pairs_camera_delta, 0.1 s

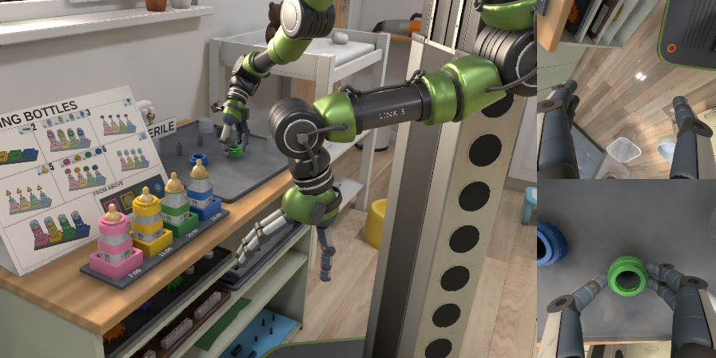R -105 -90 1552, -5 91 41, 47 -34 81, 46, tips 0 -32 145, 12 32 146, -12 32 146. L 27 139 844, -34 87 34, 92 25 29, 126, tips 0 75 145, 12 -74 147, -12 -74 147. Base. Camera 592, 5 -91 -41

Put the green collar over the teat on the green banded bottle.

R: position x=-9 y=-21 z=-40 rotation rx=+0.3 ry=-6.4 rz=-2.9 grip=-15 thumb thumb_x=+0 thumb_y=+12 thumb_z=-3 index index_x=+0 index_y=-11 index_z=-2 middle middle_x=+0 middle_y=-11 middle_z=-2 | L: position x=+0 y=+0 z=+0 | base forward=+0 left=+0 turn_left=+0.0
